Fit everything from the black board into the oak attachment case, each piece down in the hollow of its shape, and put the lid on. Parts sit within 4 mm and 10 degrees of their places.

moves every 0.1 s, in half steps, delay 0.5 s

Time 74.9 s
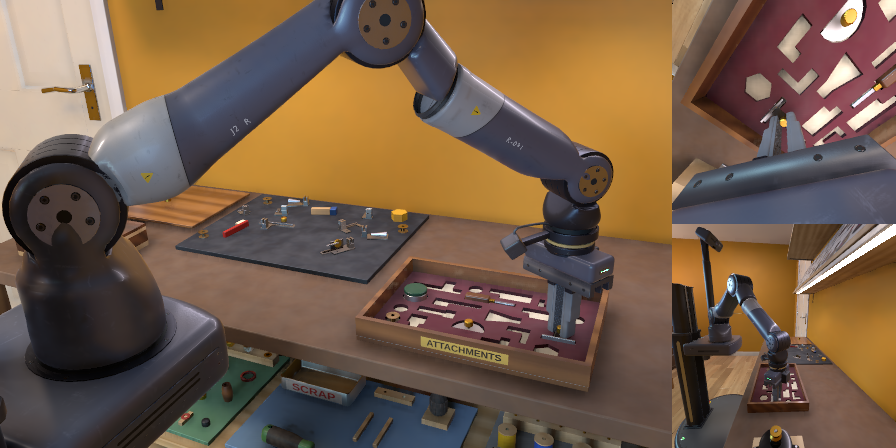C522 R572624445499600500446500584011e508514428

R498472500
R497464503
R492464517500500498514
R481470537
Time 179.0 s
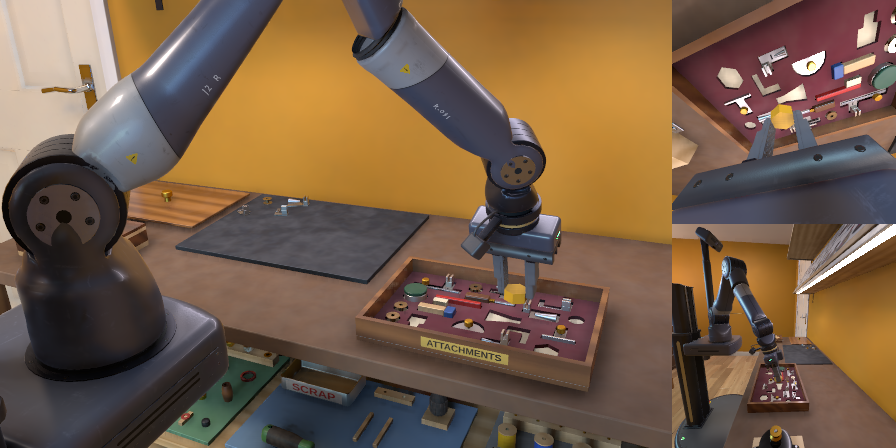C522 R560613451514595526413499549029e496494424

R500500498
R500498500
R498498500
hold
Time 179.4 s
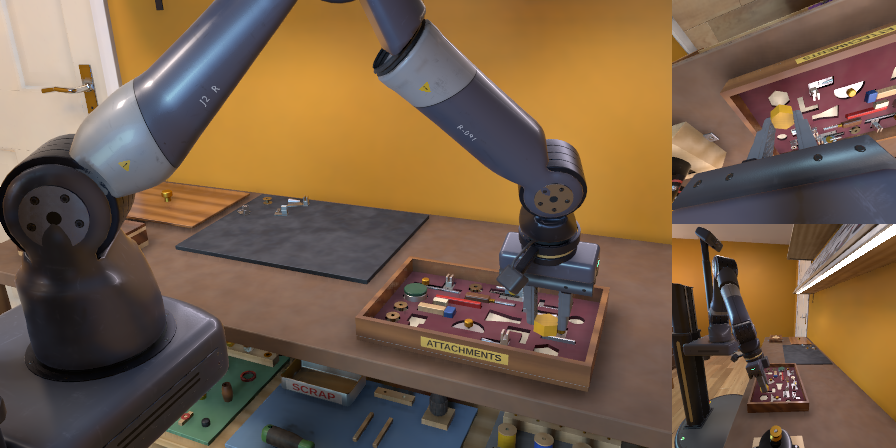C522 R564615435513595527411499546029e500496414

hold
hold
hold
hold
hold
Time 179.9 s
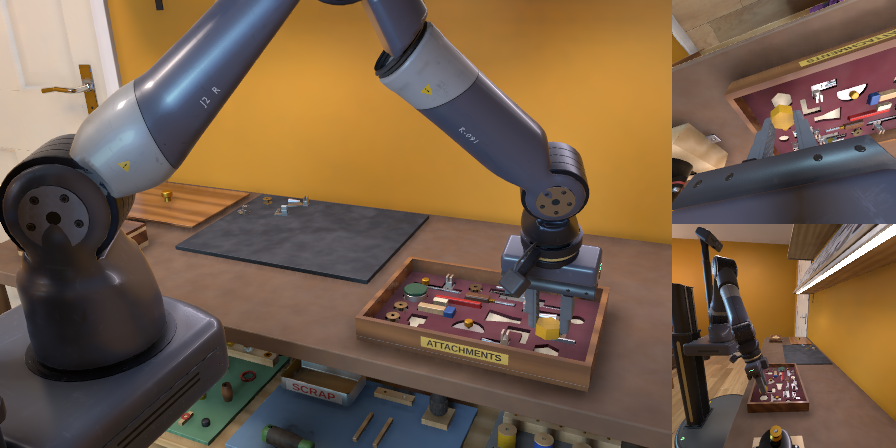C522 R564615435513596527411499546029e500497413

R498500501
R497500503
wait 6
R498512500
R500524500
R500528500
R498526500
R498518500
R498512500
